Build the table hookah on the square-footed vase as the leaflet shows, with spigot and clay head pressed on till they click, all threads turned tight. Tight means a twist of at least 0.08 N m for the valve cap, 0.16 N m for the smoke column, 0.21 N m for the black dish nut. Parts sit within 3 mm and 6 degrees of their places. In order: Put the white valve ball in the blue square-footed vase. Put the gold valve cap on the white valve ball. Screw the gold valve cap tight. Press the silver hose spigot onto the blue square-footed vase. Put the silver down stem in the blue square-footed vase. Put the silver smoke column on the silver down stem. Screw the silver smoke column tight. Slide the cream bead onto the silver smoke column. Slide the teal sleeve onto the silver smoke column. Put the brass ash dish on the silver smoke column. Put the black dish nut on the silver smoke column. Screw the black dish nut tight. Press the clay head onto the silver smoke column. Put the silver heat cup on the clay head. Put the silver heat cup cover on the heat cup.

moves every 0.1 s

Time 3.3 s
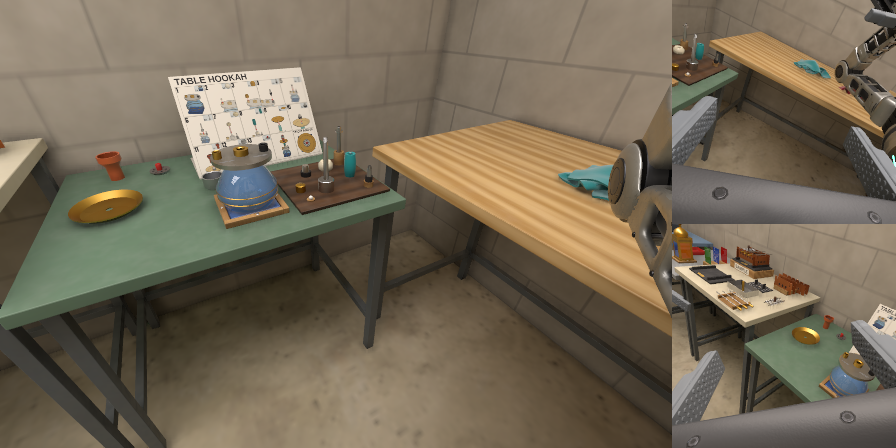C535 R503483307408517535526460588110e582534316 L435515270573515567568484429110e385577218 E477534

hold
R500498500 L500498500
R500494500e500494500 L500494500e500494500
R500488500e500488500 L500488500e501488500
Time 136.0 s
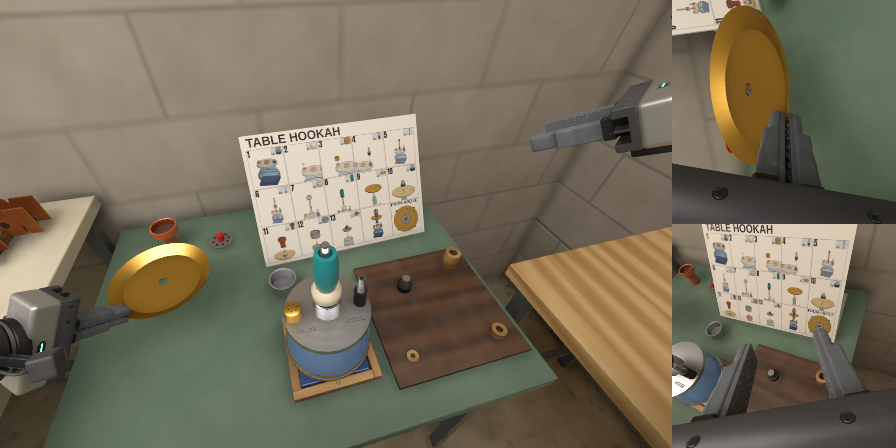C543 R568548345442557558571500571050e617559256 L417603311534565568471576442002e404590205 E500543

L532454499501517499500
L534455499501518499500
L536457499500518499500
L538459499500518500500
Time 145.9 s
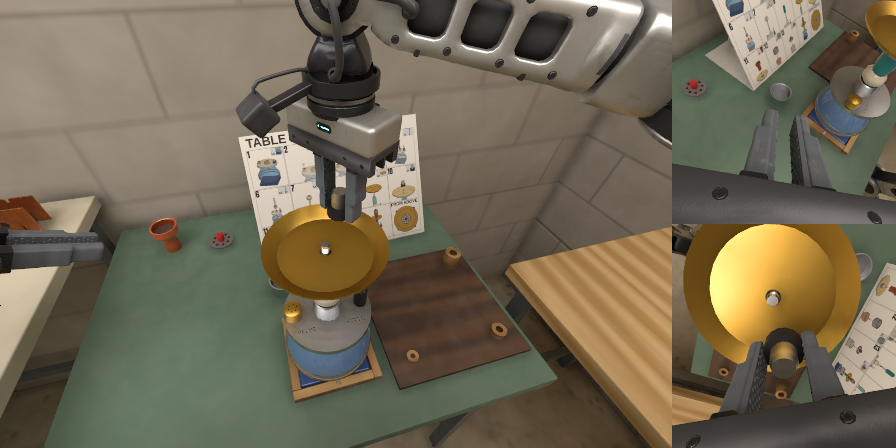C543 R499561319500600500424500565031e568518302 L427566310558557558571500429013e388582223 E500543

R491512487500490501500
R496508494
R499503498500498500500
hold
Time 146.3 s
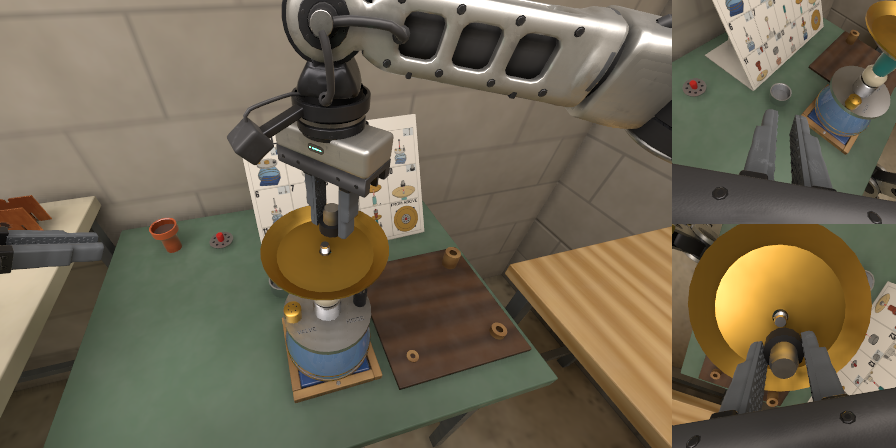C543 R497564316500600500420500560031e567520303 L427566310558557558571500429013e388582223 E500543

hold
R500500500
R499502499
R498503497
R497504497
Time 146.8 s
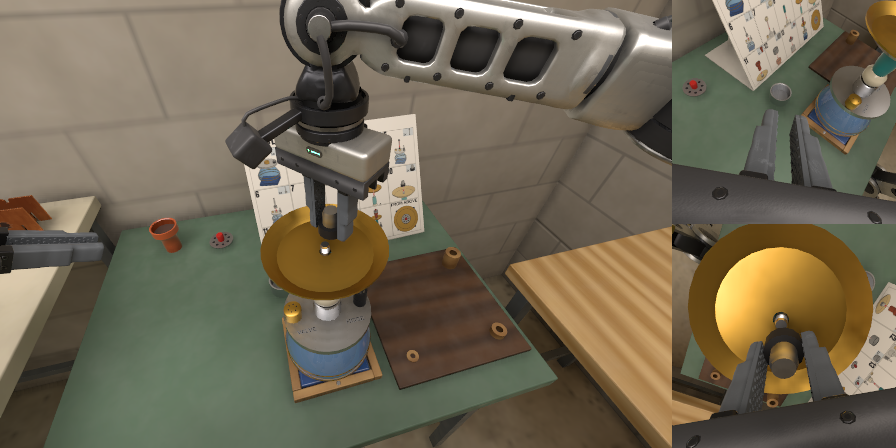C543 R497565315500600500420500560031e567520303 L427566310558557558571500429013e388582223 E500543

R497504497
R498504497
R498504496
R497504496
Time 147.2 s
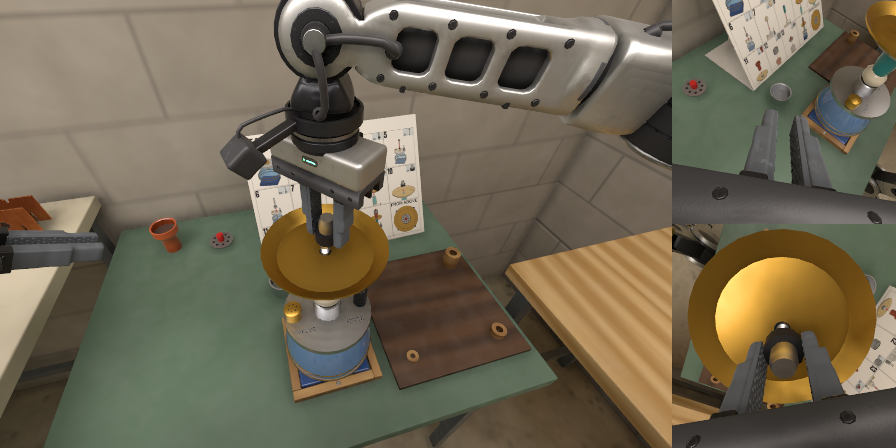C543 R495566314500600500420500560031e566521303 L427566310558557558571500429013e388582223 E500543

R498504497
R499504499
R500505500
R500506500
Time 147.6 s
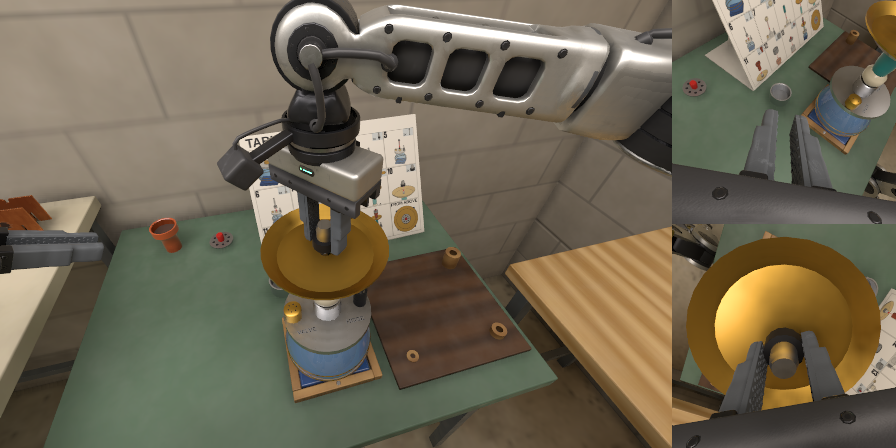C543 R495568313500600500420500560031e566522303 L427566310558557558571500429013e388582223 E500543

R500506500
R500506500
R500504500
hold
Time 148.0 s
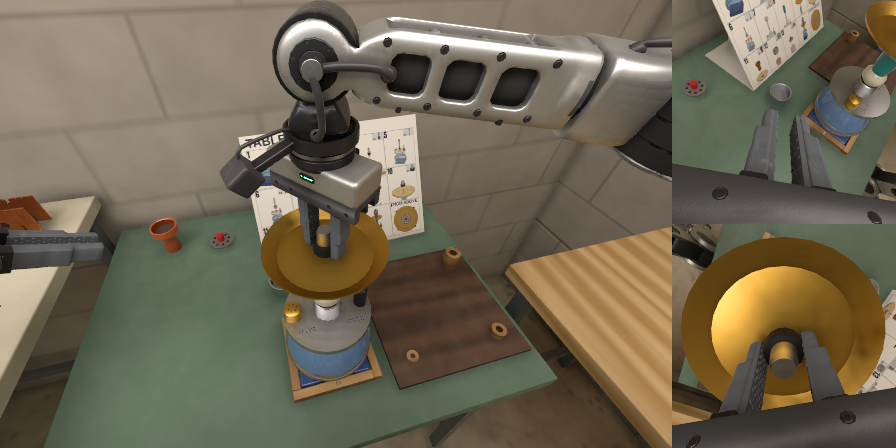C543 R495570313500600500420500560031e566523303 L427566310558557558571500429013e388582224 E500543

hold
R500500500
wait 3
R500502500500516500506
R500503500500534500500
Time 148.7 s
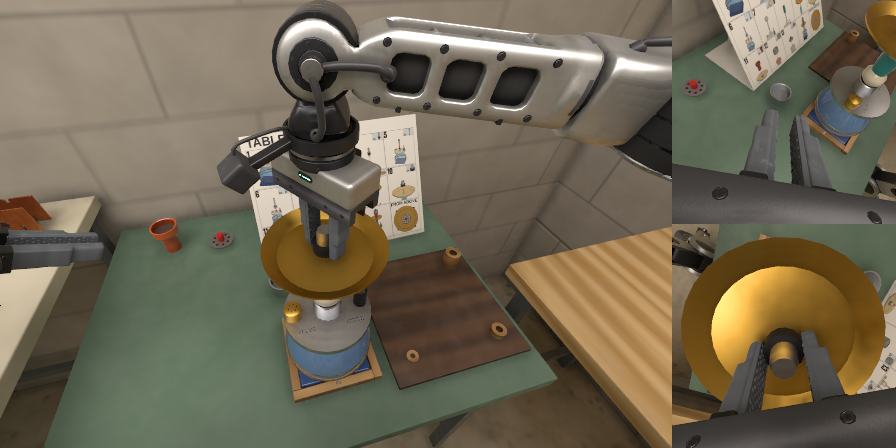C543 R495570313500600500430500572031e566523303 L427566310558557558571500429013e388582224 E500543

R500503500500547500500
R500503500500555500500
R500503500500558500500
R500503501500559500500
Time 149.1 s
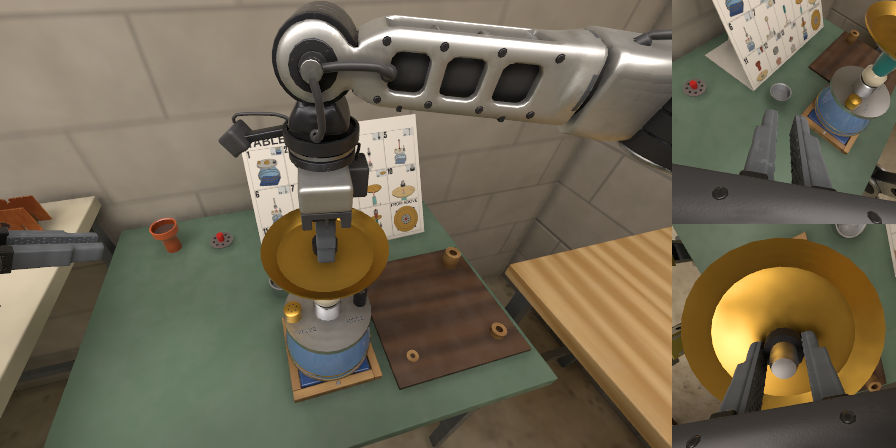C543 R495570313500600500502500600032e566521303 L427566310558557558571500429013e388582224 E500543

R500503501500559500500
R500503501500559500500
R501503501500559500500
R501503501500560500500
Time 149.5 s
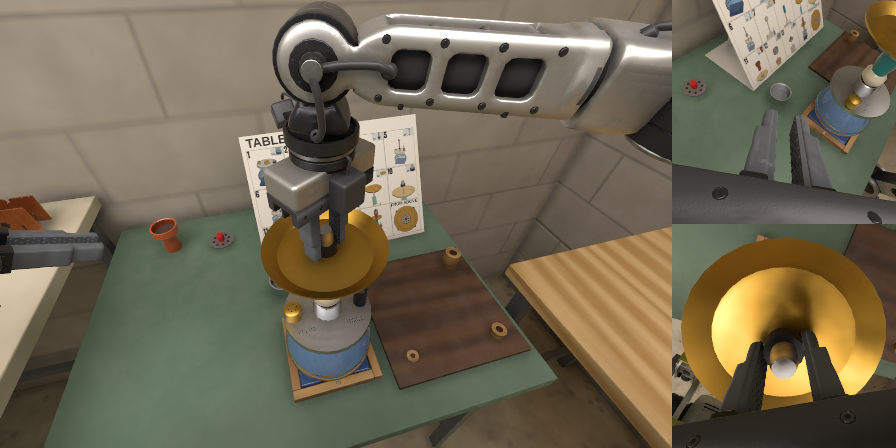C543 R495570313500600500570500571032e566520303 L427566310558557558571500429013e388582224 E500543

R501503501500560500500e500493499
R501503501500559500500
R501503501500559500500
R501503501500559499500
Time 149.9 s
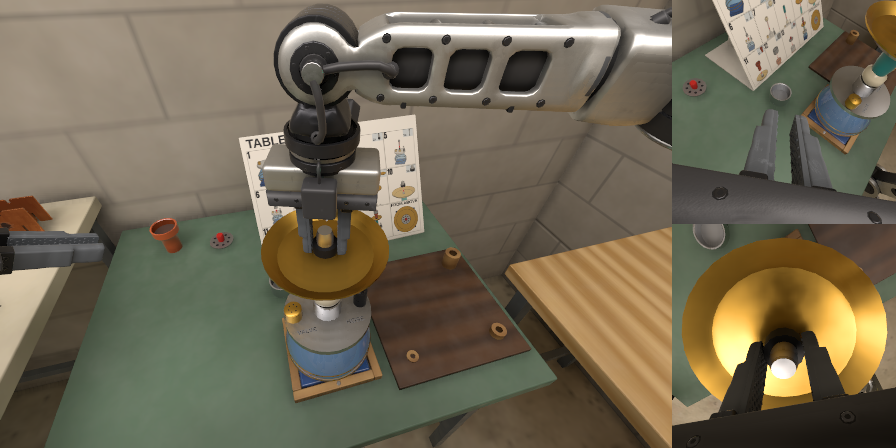C543 R495571313499600500598501482032e566517302 L427566310558557558571500429013e388582223 E500543

R501503501500559499500
R501503501500558499500
R501503501500552500500
R501503501500542500500
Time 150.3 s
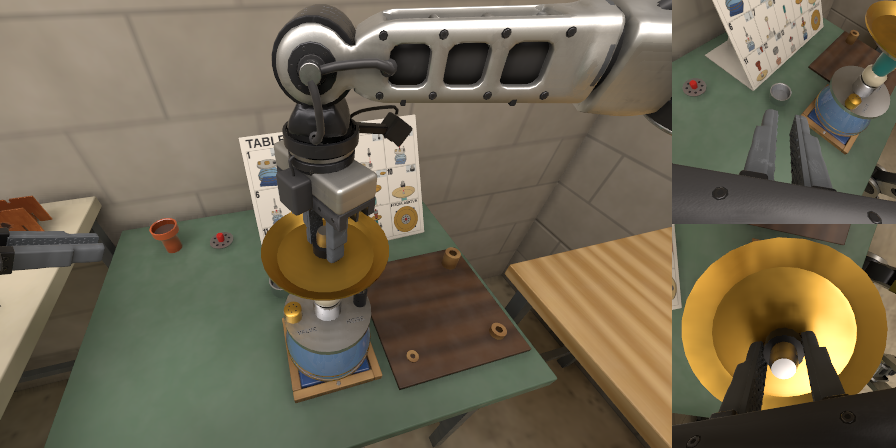C543 R495571313500600500556500417032e566514302 L427566310558557558571500429013e388582223 E500543

R501503501500525500500
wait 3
R500500500
hold
hold
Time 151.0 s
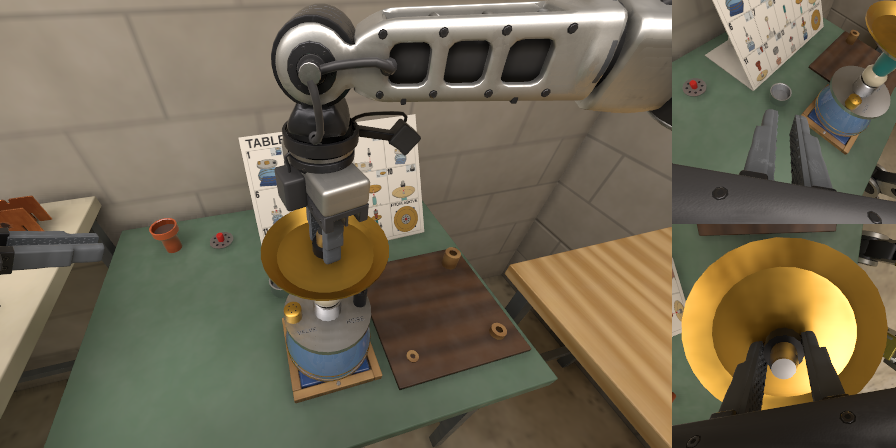C543 R494571313500600500544500410031e566514302 L427566310558557558571500429013e388582223 E500543

hold
R500500501500500500512
hold
hold
hold
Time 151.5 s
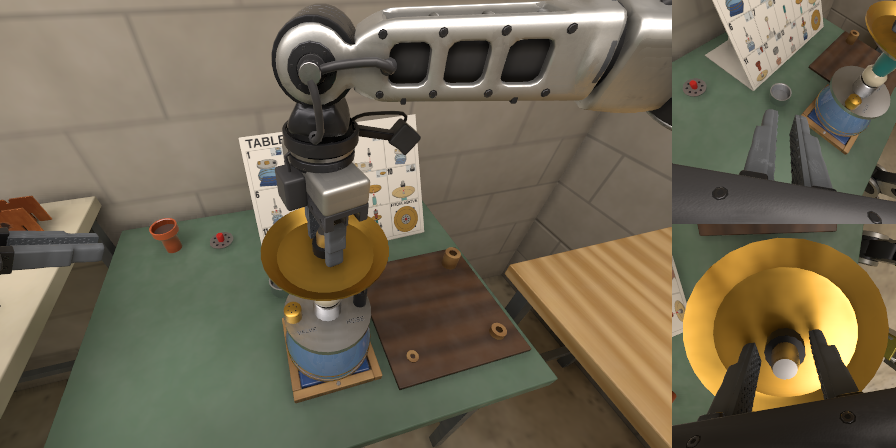C543 R494571313500600500544500410043e566514302 L427566310558557558571500429013e388582223 E500543

R500501499500494500500
R501502500500480500500
R501502500500465500500
R501502500500452500500
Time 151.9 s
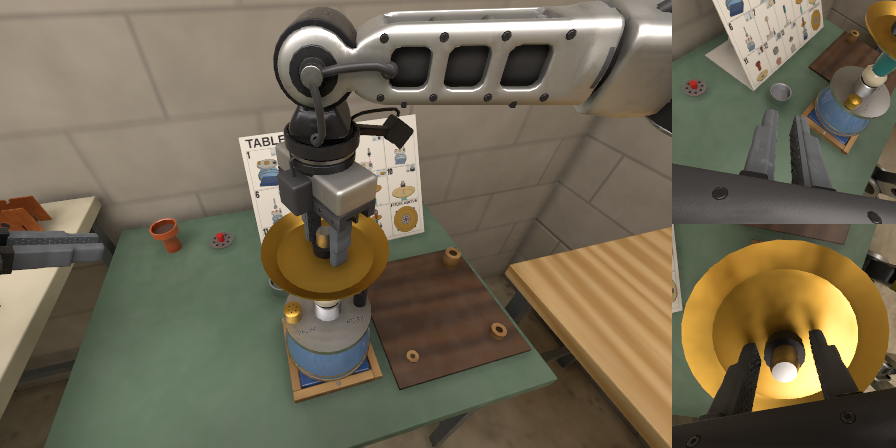C543 R495571313500600500567500426043e566515302 L427566310558557558571500429013e388582223 E500543

R500501500500445500500
R500500500500443500500
R500500500500443500500
R500500500500443500500
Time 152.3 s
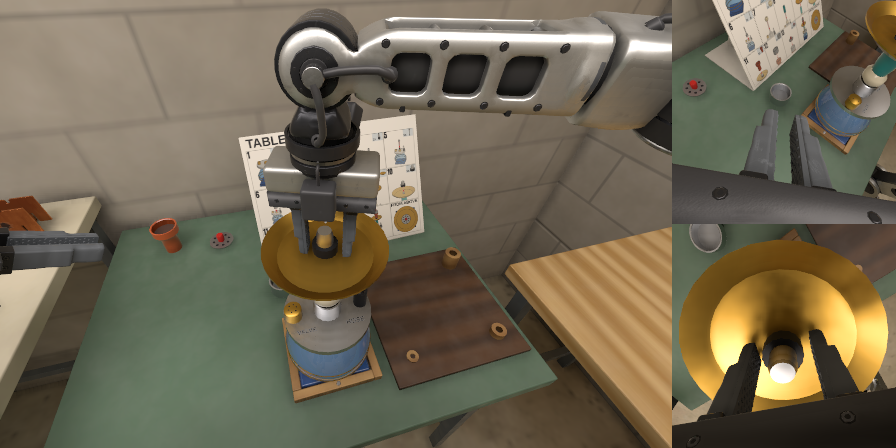C543 R495571313500600500599500489043e566518302 L427566310558557558571500429013e388582223 E500543

R500500500500443500500
R500500500500443500500
R500500500500443500500
R500500500500443500500
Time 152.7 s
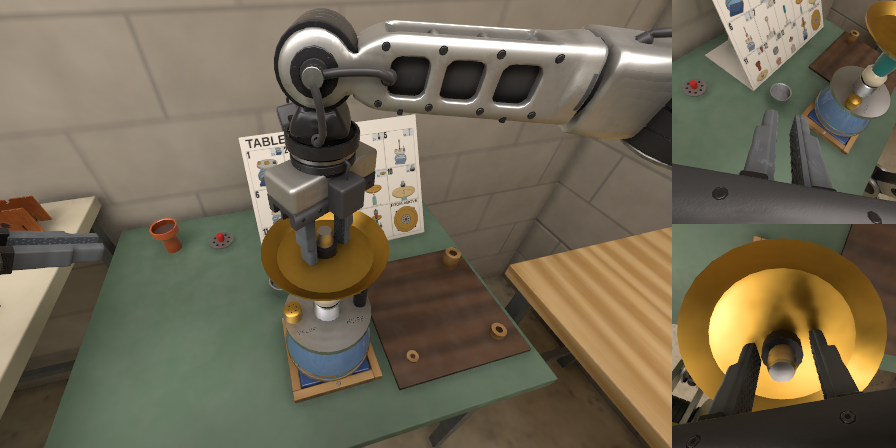C543 R495571313500600500567500574043e566521303 L427566310558557558571500429013e388582223 E500543

R500500500500443500500
R500500500500443500500
R500500500500443501500
R500500500500443501500
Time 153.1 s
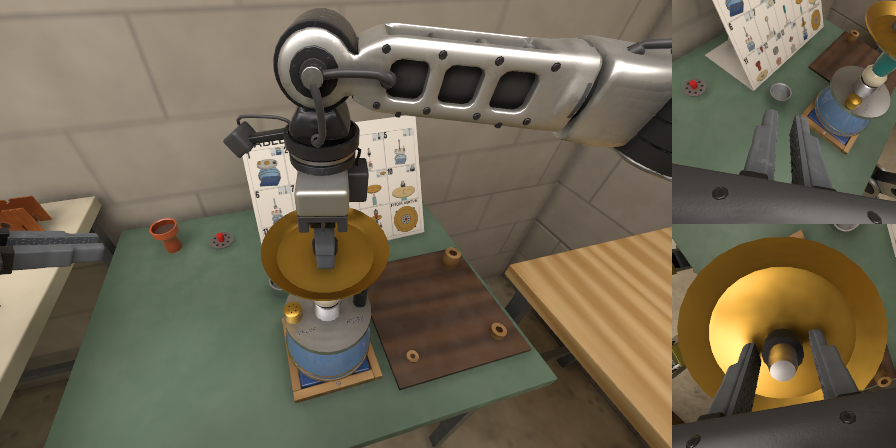C543 R495571313500600500489500599043e566523303 L427566310558557558571500429013e388582223 E500543

R500500500500443500500
R500501500500443500500
R500500500500443500500
R500500500500443500500
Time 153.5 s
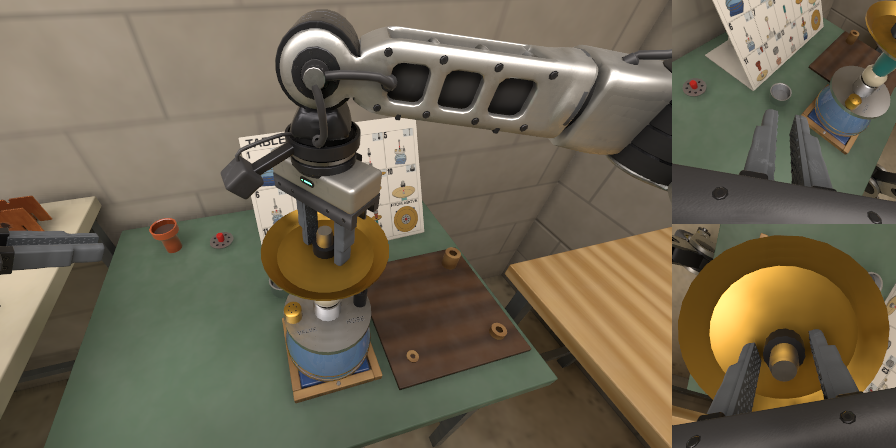C543 R495571313500600500418500557043e566525303 L427566310558557558571500429013e388582223 E500543

R499500500500443500500
R500500500500443500500e499499500
R500500500500443500500
R500500500500443500500
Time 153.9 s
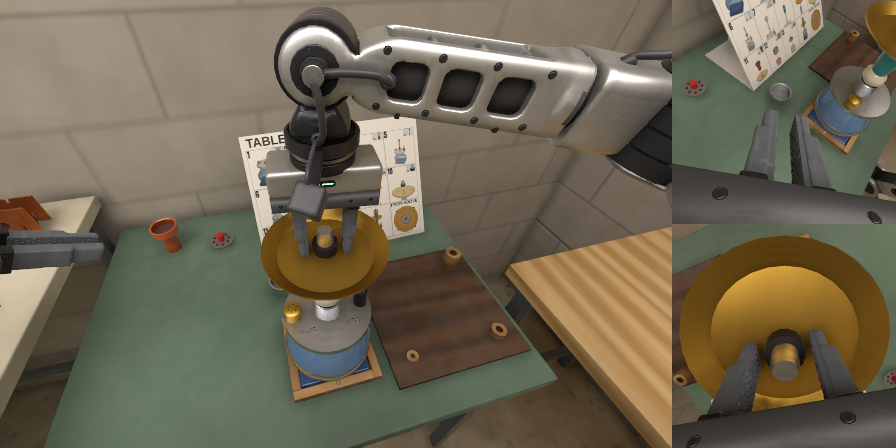C543 R495571313500600500403500477043e566525303 L427566310558557558571500429013e388582223 E500543

R500500500500445500500
R500500500500452500500
R500500500500464500485
R500500500500482500500
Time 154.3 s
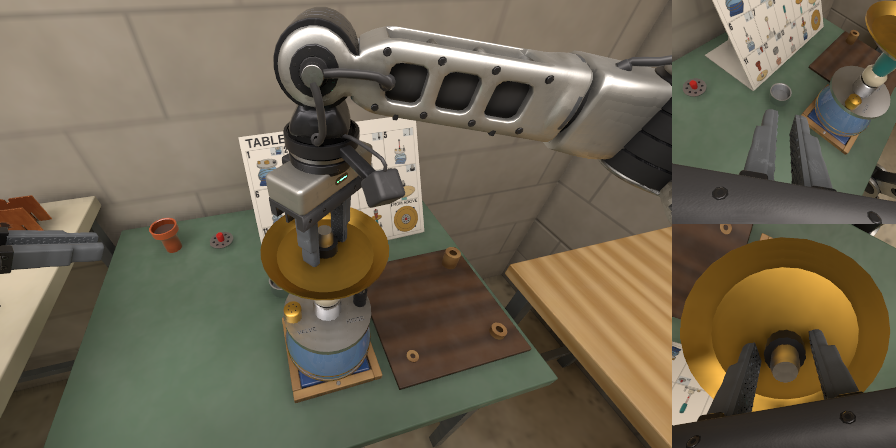C543 R495571313500600500436500423043e565526304 L427566310558557558571500429013e388582223 E500543

hold
hold
R500500501500506500500
R500500501500520500500
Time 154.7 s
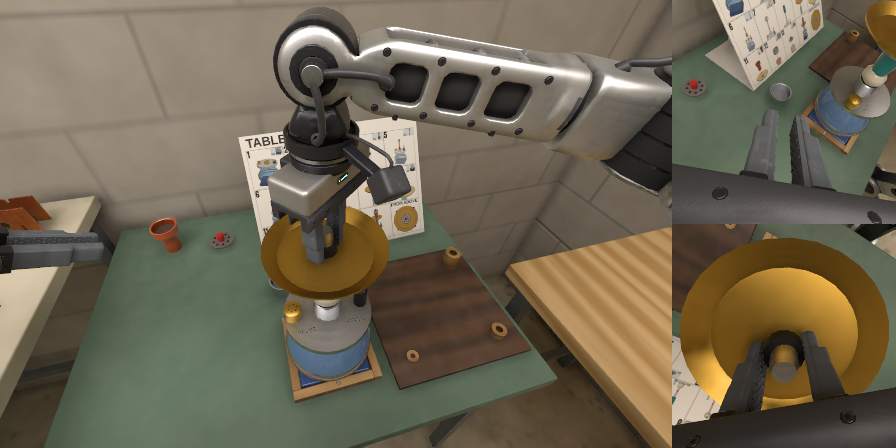C543 R495571313500600499441500419031e565527304 L427566310558557558571500429013e388582223 E500543

R501500500501535500500
R501500500500547500500
R501500501500553500500
R500500501500556499500
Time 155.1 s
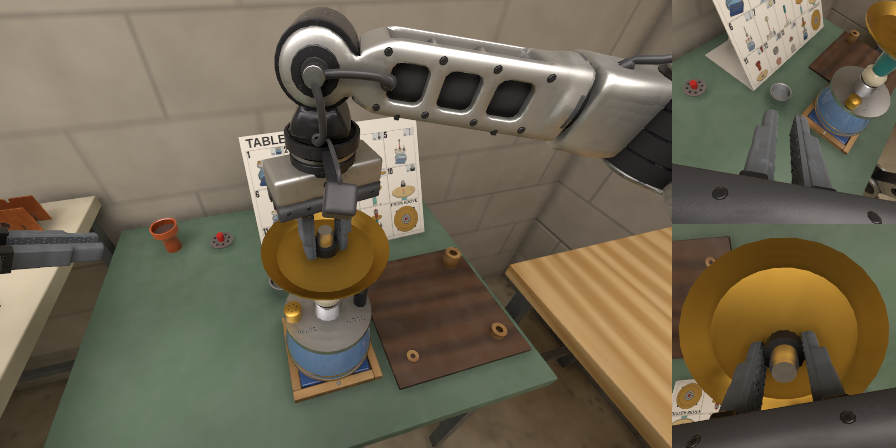C543 R495571313500600500405500470031e566526303 L427566310558557558571500429013e388582223 E500543

R501500501500556499500
R501500501500556500500
R501500500500556500500
R501500500500556500500
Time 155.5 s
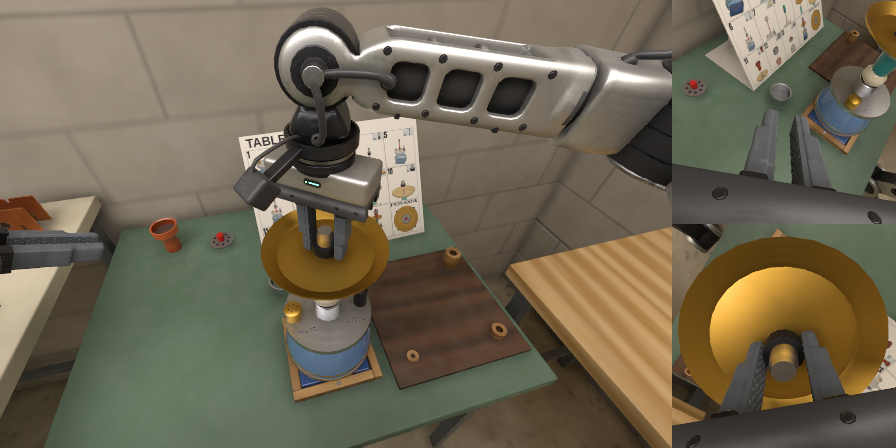C543 R495571313500600500413500550031e566525303 L427566310558557558571500429013e388582223 E500543

R501500500500556500500
R500500500500556500500
R500500500500556499500e501491499
R500500500500556499500
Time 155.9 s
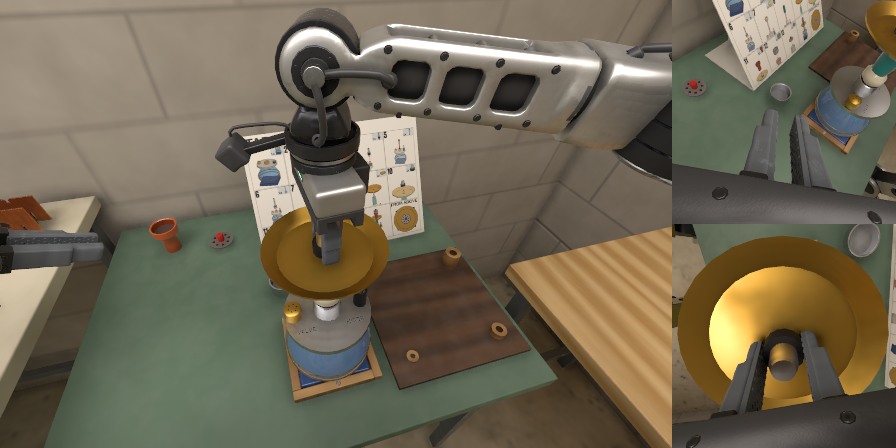C543 R495571313500600500478500598031e566523303 L427566310558557558571500429013e388582223 E500543

R500500500500556500500
R500500500500556500500
R500500501500556500500
R500500501500556500500
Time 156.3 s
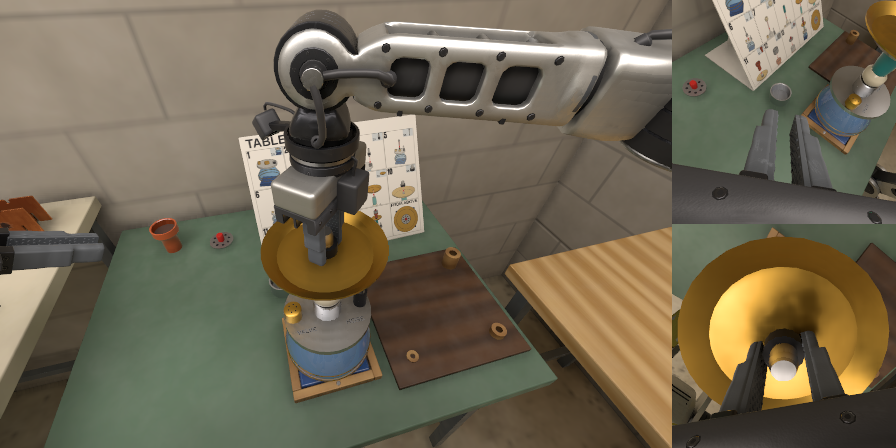C543 R495572313500600500557500582031e566521303 L427566310558557558571500429013e388582223 E500543

R500500501501556500500
R500500501500556500500
R500500501500556500500
R500500501500556500500
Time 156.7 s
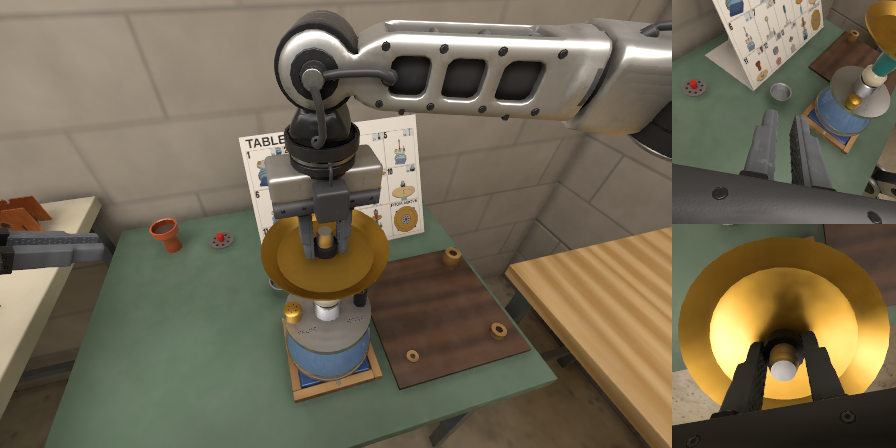C543 R495572313500600500597500524031e566519303 L427566310558557558571500429013e388582223 E500543

R501500501500556499500
R501500501500556499500
R501500501501556499500
R501500501501556500500
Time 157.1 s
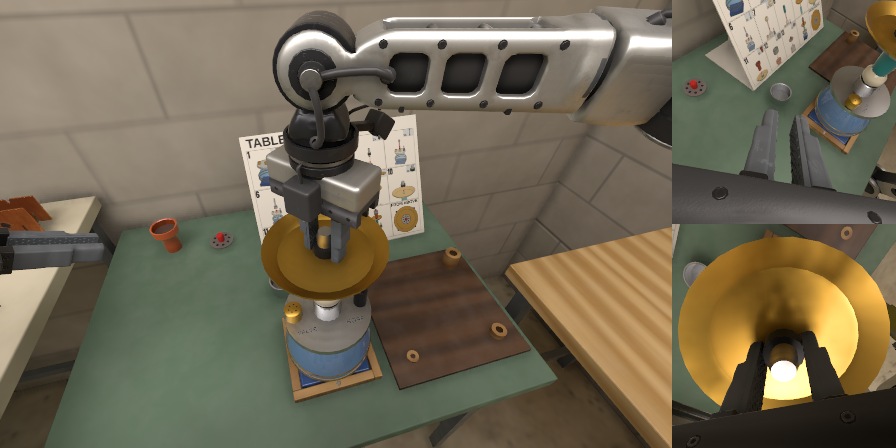C543 R495572313500600500577500436031e566517302 L427566310558557558571500429013e388582223 E500543

R501500501500553500500
R501500501500546500500
R502500501500535499500
R502500501500518499500
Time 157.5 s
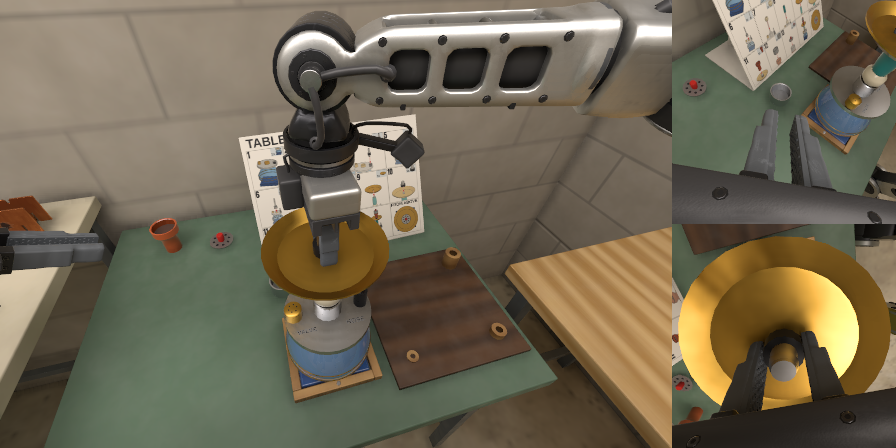C543 R495572313500600500526500403031e566514302 L427566310558557558571500429013e388582223 E500543

hold
hold
R500500500500500500500
hold
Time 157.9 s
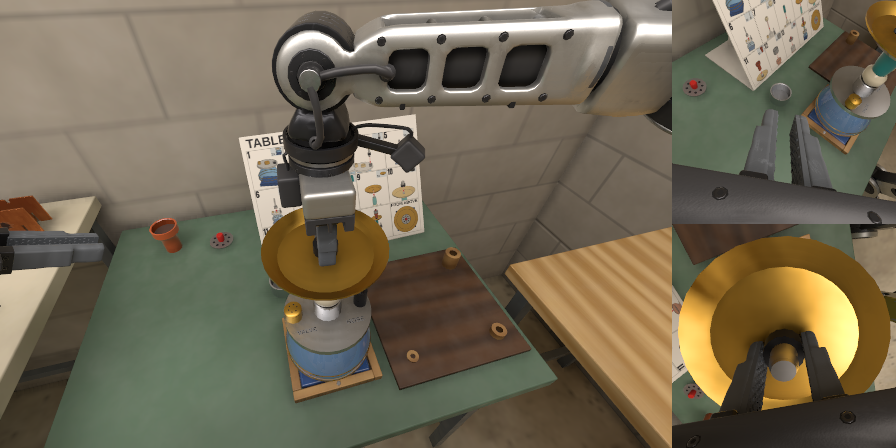C543 R495572313500600500516500401031e566514302 L427566310558557558571500429013e388582223 E500543

hold
hold
R501500500500500500512
hold
hold
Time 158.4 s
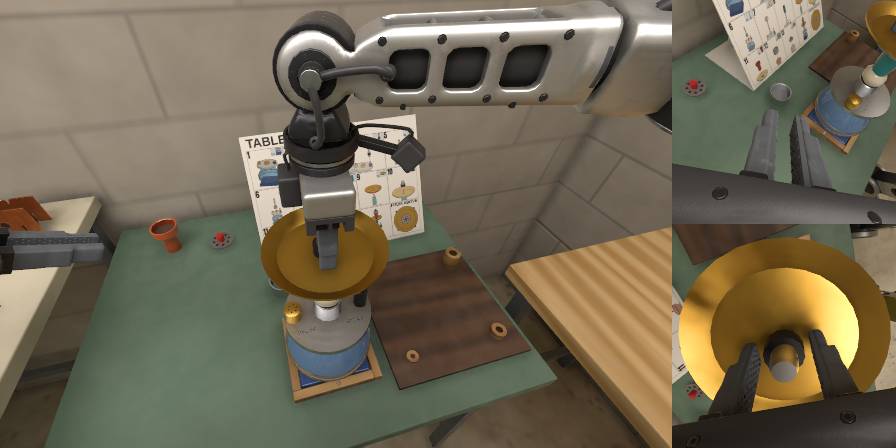C543 R495572313500600500515500401043e566514302 L427566310558557558571500429013e388582223 E500543

hold
R499500500500499500500
R500500500500489500500
R501500500500474500500
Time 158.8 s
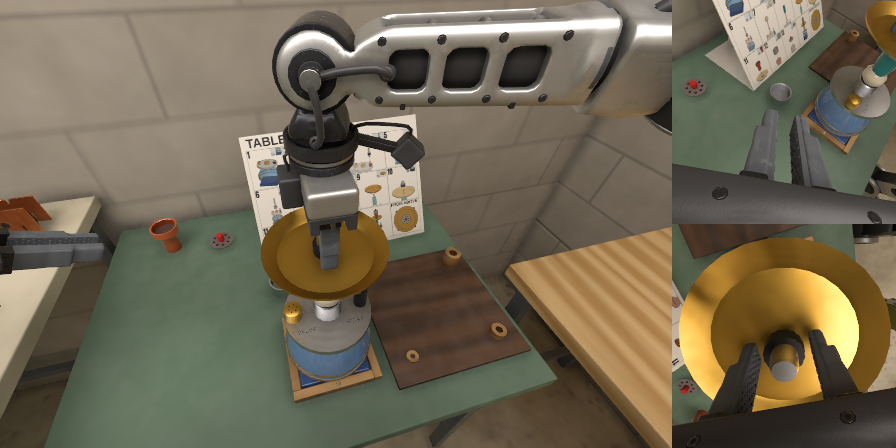C543 R495572313500600500522500402043e566514302 L427566310558557558571500429013e388582223 E500543

R501500500500459500500
R500500500500449500500
R500500501500444500500
R500500501500442500500
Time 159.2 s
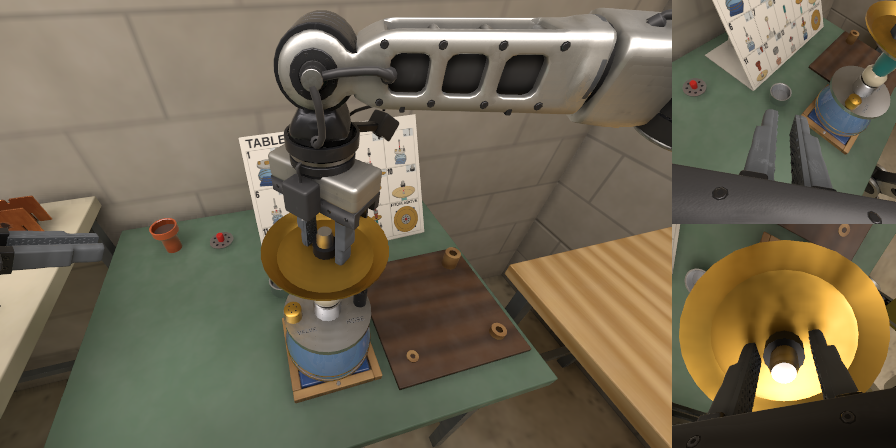C543 R495572313500600500586500449043e566517302 L427566310558557558571500429013e388582223 E500543

R500500500500442500500
R500500500500442500500
R500501500500442500500
R500500500500442500500
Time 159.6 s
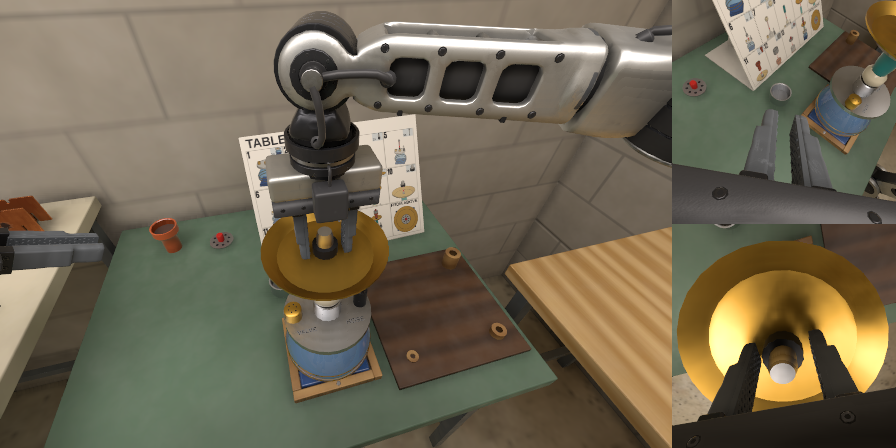C543 R495572313500600500595500531043e566520303 L427566310558557558571500429013e388582223 E500543

R500500500500441500500
R500500500500441500500
R500500500500442500500
R500500500500442500500
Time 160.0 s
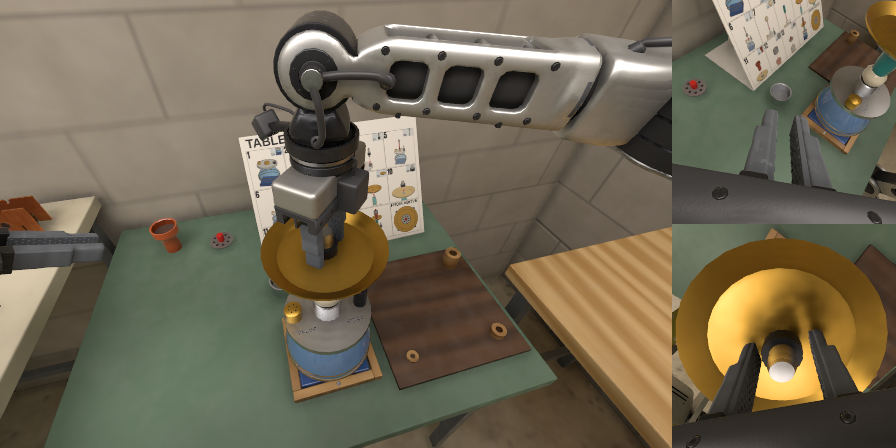C543 R495572313500600500547500588043e566522303 L427566310558557558571500429013e388582223 E500543

R500500499500442501500
R500500500500442501500
R500500500500442500500
R500500500500442500500
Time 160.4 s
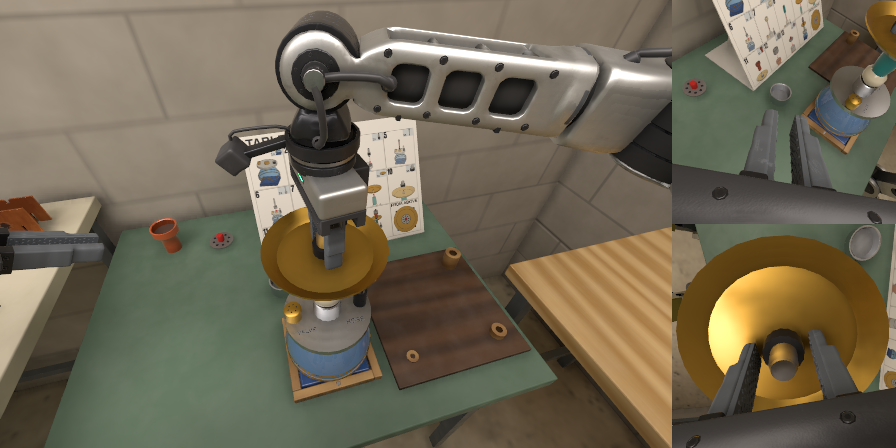C543 R495572313500600500454500589043e566524303 L427566310558557558571500429013e388582223 E500543

R500500500500442500500
R500500500500442500500
R500500500500442500500
R500500500500442500500
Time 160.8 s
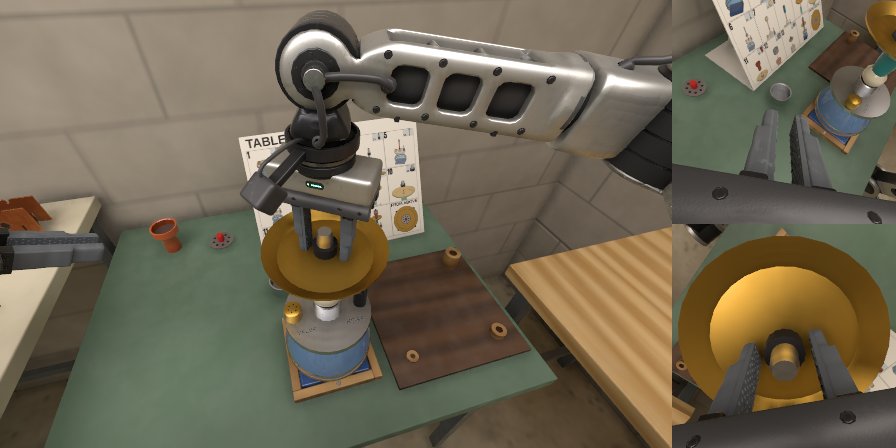C543 R495572313500600500403500523043e566526303 L427566310558557558571500429013e388582223 E500543

R500500500500442500500
R500500500500442500500
R500500500500442500500
R500500500500442500500
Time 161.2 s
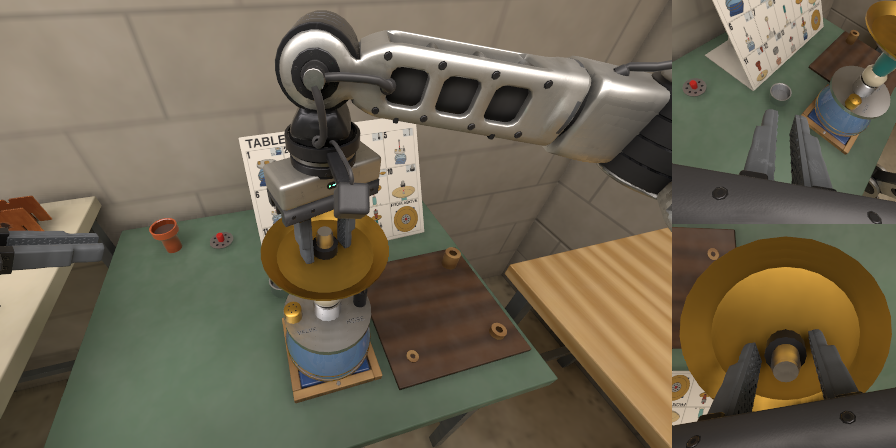C543 R495572313500600500419500441043e566527304 L427566310558557558571500429013e388582223 E500543

R500500500500446500500
R500500500500454500485
R500500500500469500500
hold
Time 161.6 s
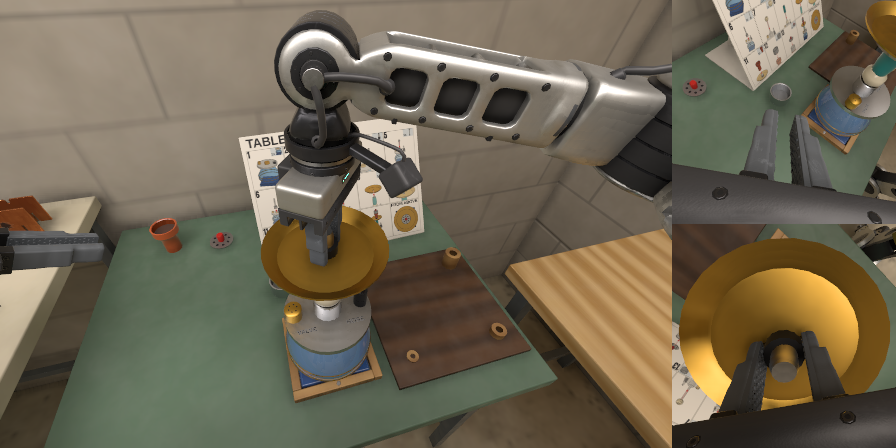C543 R495572313500600500464500407032e565528304 L427566310558557558571500429013e388582223 E500543

R500501500500507500500e499497500
R500501500500526500500
R500501501500541500500
R501501501500551500500
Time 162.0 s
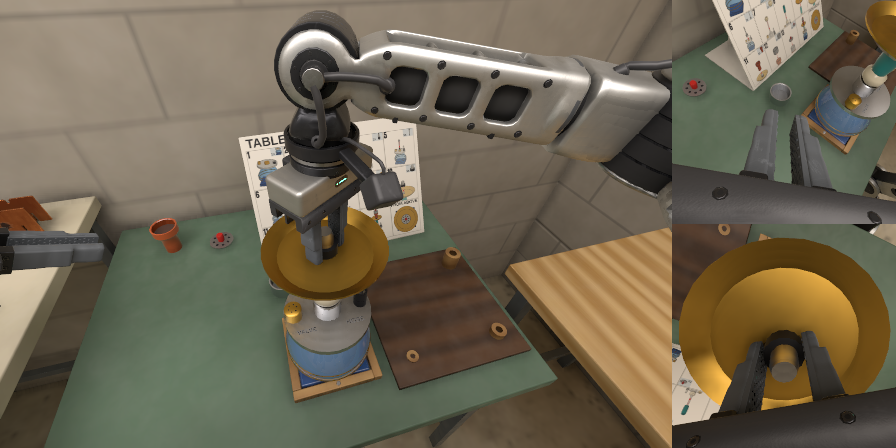C543 R495572313500600500428500431032e565527304 L427566310558557558571500429013e388582223 E500543

R501501501500557499500
R500501501500558499500
R501501501500558500500
R501501501501558500500
